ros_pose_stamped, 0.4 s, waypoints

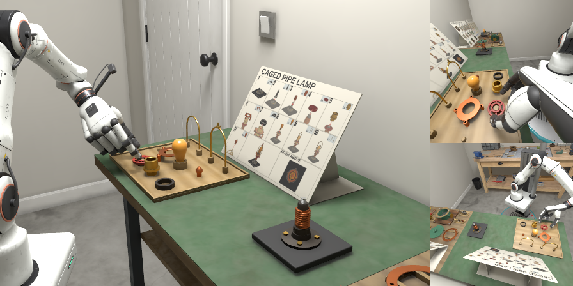R 312 458 60, 60 8 -80, 13 -99 0, 42, tips 21 23 177, 21 111 179, 9 62 106, -14 57 94, -31 56 85. Camera 477 -853 554, 5 94 -35, 100 -6 -1
pose: {position: {x: 0.3119, y: 0.4577, z: 0.0597}, orientation: {x: -0.946, y: -0.065, z: -0.317, w: 0.020}}
gripper: {position: 0.0423}
thumb: {thumb_x: 0.0211, thumb_y: 0.0227, thumb_z: 0.1766}
index: {index_x: 0.0214, index_y: 0.1109, index_z: 0.1785}
middle: {middle_x: 0.0091, middle_y: 0.0617, middle_z: 0.1057}
ring: {ring_x: -0.0139, ring_y: 0.0573, ring_z: 0.0938}
little: {little_x: -0.0306, little_y: 0.0559, little_z: 0.0849}

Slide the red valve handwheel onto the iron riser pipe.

pose: {position: {x: 0.3233, y: 0.4611, z: 0.0307}, orientation: {x: -0.946, y: -0.063, z: -0.317, w: 0.025}}
thumb: {thumb_x: 0.0212, thumb_y: 0.0225, thumb_z: 0.1766}
middle: {middle_x: 0.0090, middle_y: 0.0616, middle_z: 0.1054}
ring: {ring_x: -0.0140, ring_y: 0.0573, ring_z: 0.0939}
little: {little_x: -0.0303, little_y: 0.0559, little_z: 0.0849}
